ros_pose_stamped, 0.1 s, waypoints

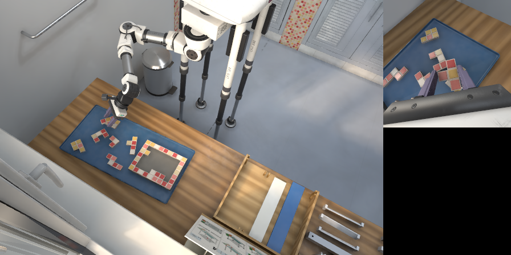R 737 -160 74, 55 -31 -78, -49 -87 0, 48. Base. Camera 1126 572 1263, -44 -28 -85, -60 80 5
pose: {position: {x: 0.7371, y: -0.1596, z: 0.0745}, orientation: {x: 0.912, y: -0.238, z: 0.325, w: 0.085}}
gripper: {position: 0.0478}
base: {forward: 0.0000, left: 0.0000, turn_left: 0.000}

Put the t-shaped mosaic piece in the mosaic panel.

pose: {position: {x: 0.7378, y: -0.0919, z: 0.0761}, orientation: {x: 0.942, y: -0.033, z: 0.333, w: 0.006}}
gripper: {position: 0.0413}
